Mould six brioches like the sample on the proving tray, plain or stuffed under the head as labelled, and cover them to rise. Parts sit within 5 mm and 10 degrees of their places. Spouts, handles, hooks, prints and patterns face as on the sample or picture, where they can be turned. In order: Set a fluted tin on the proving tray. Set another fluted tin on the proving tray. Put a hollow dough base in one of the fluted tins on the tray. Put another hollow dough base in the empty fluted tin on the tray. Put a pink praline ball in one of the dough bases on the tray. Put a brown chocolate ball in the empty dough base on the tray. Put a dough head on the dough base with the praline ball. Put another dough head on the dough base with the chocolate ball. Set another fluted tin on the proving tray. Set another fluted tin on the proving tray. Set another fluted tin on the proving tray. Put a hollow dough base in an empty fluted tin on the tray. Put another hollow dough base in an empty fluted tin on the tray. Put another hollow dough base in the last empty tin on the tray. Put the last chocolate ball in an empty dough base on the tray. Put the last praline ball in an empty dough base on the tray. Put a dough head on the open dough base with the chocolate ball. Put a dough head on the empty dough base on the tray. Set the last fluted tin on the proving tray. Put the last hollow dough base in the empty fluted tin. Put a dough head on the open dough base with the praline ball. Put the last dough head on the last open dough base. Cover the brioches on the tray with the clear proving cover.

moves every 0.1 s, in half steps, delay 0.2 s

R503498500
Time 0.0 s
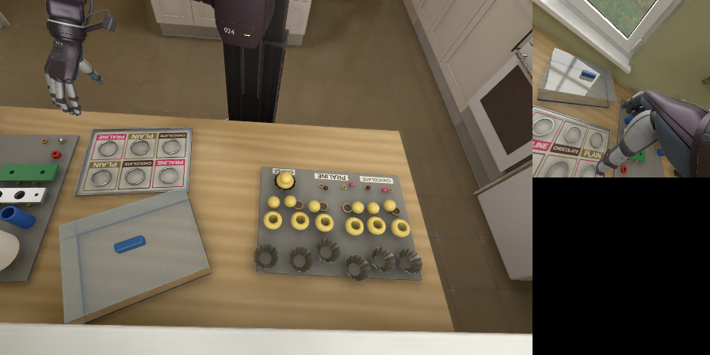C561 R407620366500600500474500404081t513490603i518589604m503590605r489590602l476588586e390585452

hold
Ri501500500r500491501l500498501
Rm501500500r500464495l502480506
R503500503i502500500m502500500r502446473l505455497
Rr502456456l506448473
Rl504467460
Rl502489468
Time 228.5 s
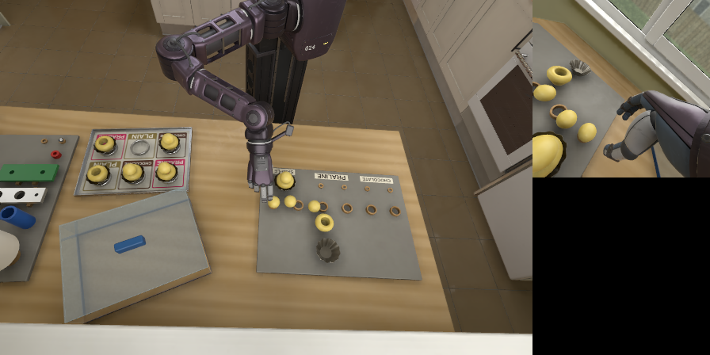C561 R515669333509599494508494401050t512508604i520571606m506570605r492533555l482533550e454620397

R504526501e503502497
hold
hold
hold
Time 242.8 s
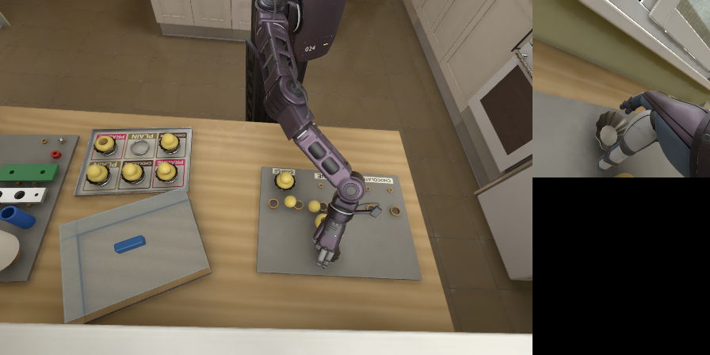C561 R555685296510599489449495414080t512493604i520586605m505586605r492534556l482533550e521624373

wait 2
Rt500512500i500488500m500487500
hold
Rt500511499i500490499m500488500
Rt500509499i500490499m500493500
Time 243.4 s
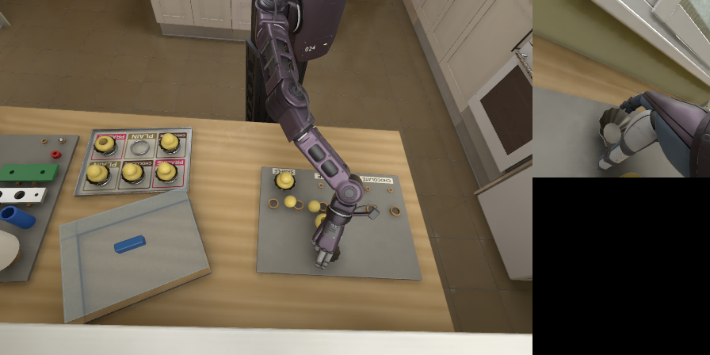C561 R555687296510599489449495414067t513499605i520579606m505579605r492534556l482533550e522625373

Rt500497500i500502500m500495500
Rm500498500
Rt501508500i500497500r500500499
Rt501515500i500493500r500500497l500500498
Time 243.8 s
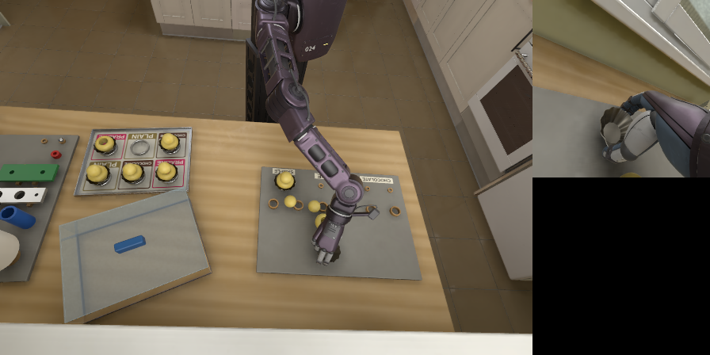C561 R555687296510599489449495414057t512503604i520574605m505570605r492534556l482533550e522625373

R500482503t500513500m500497500
R500452503t500508500m500495499
R499418504i499494500r500500498l500500498
R493392507r500500498
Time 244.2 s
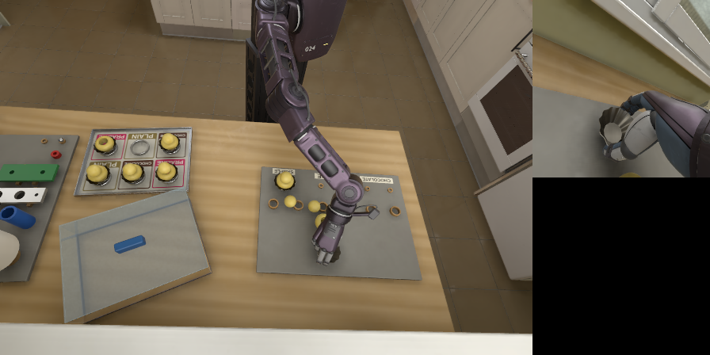C561 R555685296510599489449495414052t512508604i521574605m505571605r492534553l482533548e520623373

R472394511r500500498l501500498
R438416519500498500500
R408446526r500501498l500501498
R389474533
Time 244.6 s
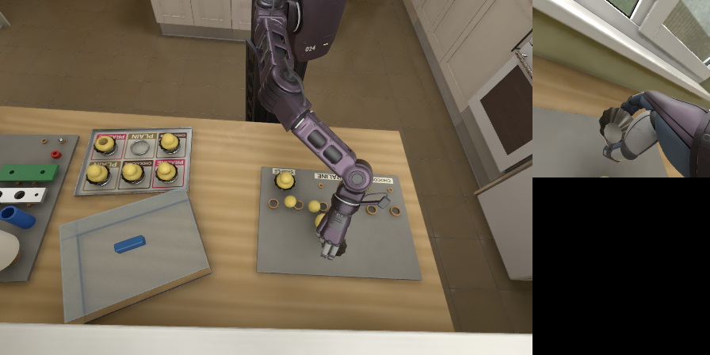C561 R551666297510599488449495414052t512507604i520573605m505570605r492534551l482533546e510611372

R385492534
R385498534
R384498532r499501499l500501499
R384498532
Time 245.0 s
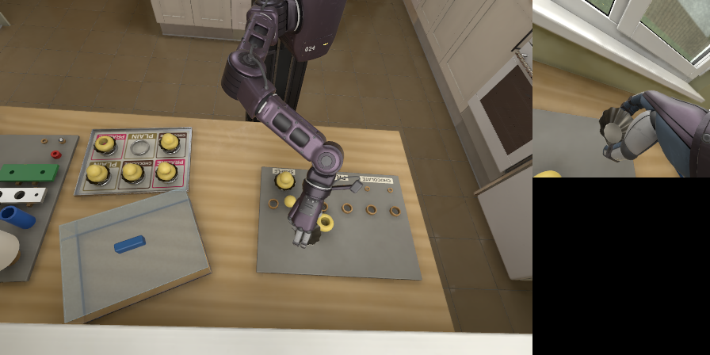C561 R530661303510599488450495414052t512507604i520573605m505570605r492534549l482534544e486608377

R382500534
R382498534
R388498534501498501500
R394498531
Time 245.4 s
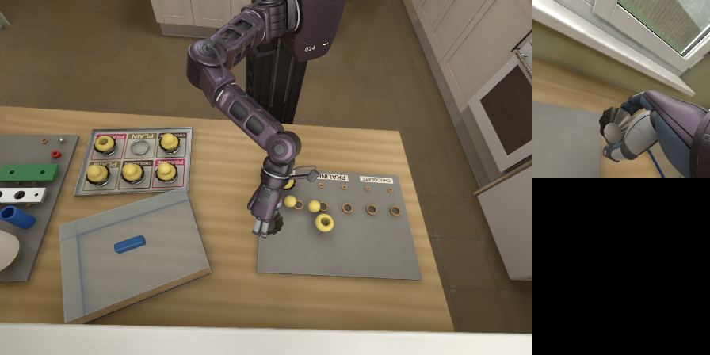C561 R506661309510599488450495413052t512507604i520573605m505570605r491535548l482535544e467610387

R409498527
R432498519
R460498514
R484500507
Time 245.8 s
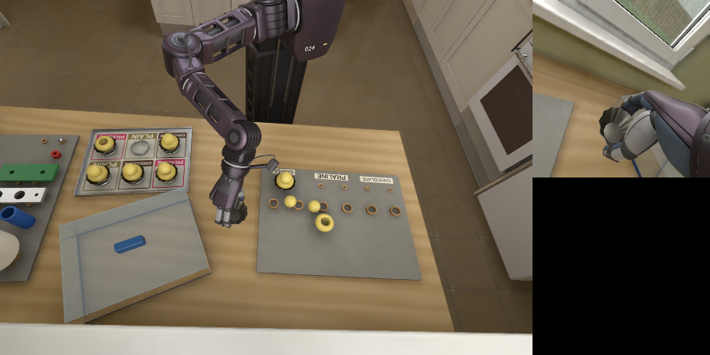C561 R486661314510599489451495413052t512507604i520573605m505570605r491535548l482535544e455613397

R497500503
hold
hold
hold
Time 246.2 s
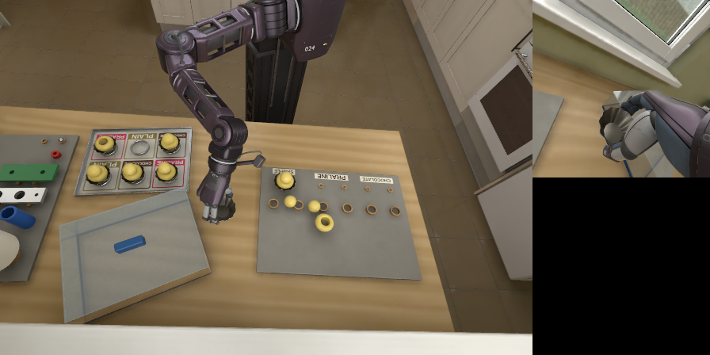C561 R483661315510599489451495413052t512507604i520573605m505570605r491535548l482535544e453614398

hold
hold
R503498500
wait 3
B499502495
B494508482
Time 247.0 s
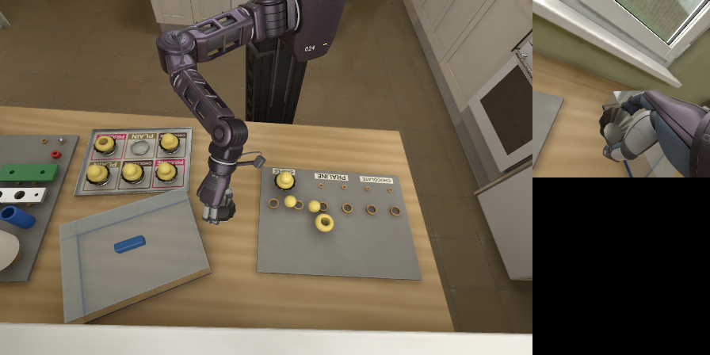C561 R483661315510599489451495413052t512507604i520573605m505570605r491535548l482535544e454614398

B489516465
B484523450
B482527440
B481529437
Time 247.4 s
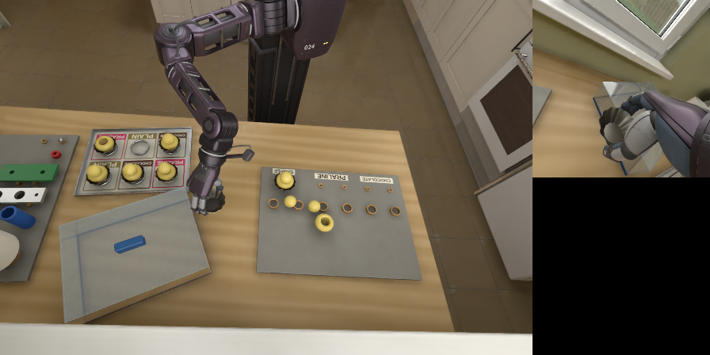C561 R471662327508599488443495418052t512507604i520573605m505570605r491535548l482535544e449614413

B483526443
B486521454
B491513471
B496505488
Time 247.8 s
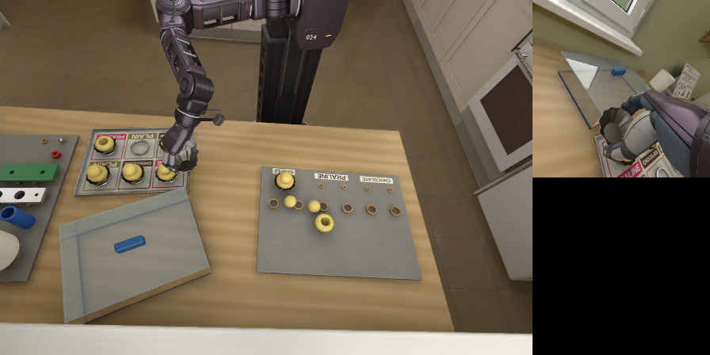C561 R452661354506599487430495429052t512507604i520573605m505570605r491535548l482535544e446614441

hold
R501504496
hold
hold
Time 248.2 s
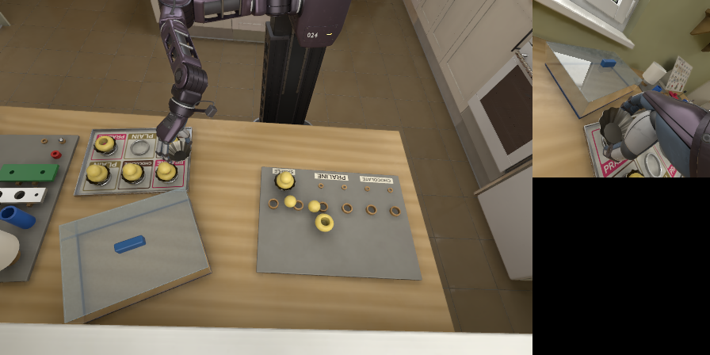C561 R450662356506599487428495431052t512507604i520573605m505570605r491535548l482535544e446614444

hold
hold
hold
R480502514
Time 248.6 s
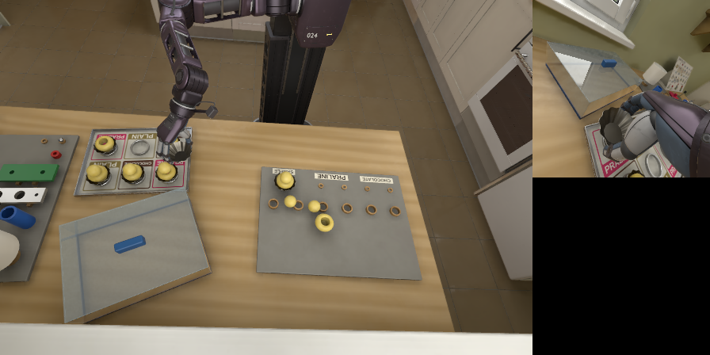C561 R450661356506599487428495430052t512507604i520573605m505570605r491535548l482535544e446614444

R457504528
R432508544
R417510553
R410512557
